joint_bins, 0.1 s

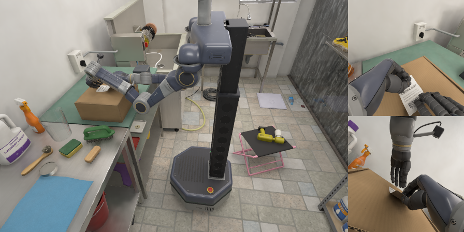R joints -11 20 -32 95 -56 -57 58, 585 -9 1018, 74 -8 -67, 67 -4 74, 0, tips 16 41 123, 21 52 125, 4 53 125, -12 50 121, -27 50 109. L joints -5 55 -5 63 34 -78 15, 651 -5 1038, -12 -56 -82, -98 21 0, 0, tips 15 -42 124, 21 -52 126, 4 -50 125, -13 -51 121, -28 -53 109. Torso joints 609. Base. Camera 12 962 1616, 15 -76 -64, -99 -15 -5

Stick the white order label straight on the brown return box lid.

128 128 128 128 128 128 128 1 128 128 128 128 128 128 128 128 128 128 128 128 128 128 128 127 126 128 126 127 132 127 0 128 128 128 128 128 128 128 128 128 128 128 128 128 128 128 128 128 128 128
